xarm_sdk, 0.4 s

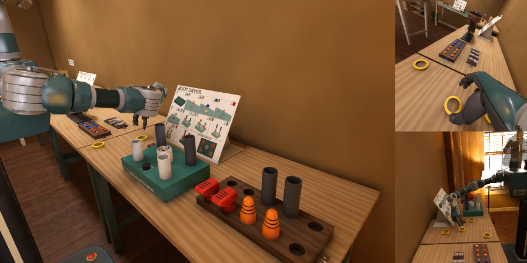R 522 185 85, -30 -1 -95, -2 100 0, 70, tips 15 4 125, 24 89 126, 7 89 126, -10 40 66, -22 39 59. Base. Camera 0 -892 498, 60 71 -37, 75 -66 -5
arm.set_servo_cartesian([522.4, 185.5, 85.1, -180.0, -17.5, -179.1])
arm.set_gripper_position(622)
arm.move_thumb(15.0, 3.7, 124.6)
arm.move_index(24.0, 88.7, 125.7)
arm.move_middle(6.5, 89.3, 125.7)
arm.move_ring(-9.8, 40.1, 65.7)
arm.move_little(-21.6, 39.3, 59.4)
base.move(0.0, 0.0, 0.0)

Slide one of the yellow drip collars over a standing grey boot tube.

arm.set_servo_cartesian([523.0, 185.6, 52.3, -180.0, -17.0, -179.3])
arm.set_gripper_position(623)
arm.move_thumb(15.1, 3.1, 124.5)
arm.move_index(23.9, 88.9, 125.7)
arm.move_middle(6.5, 88.7, 125.6)
arm.move_ring(-9.8, 40.7, 65.8)
arm.move_little(-21.4, 39.3, 59.4)
base.move(0.1, 0.1, 0.0)
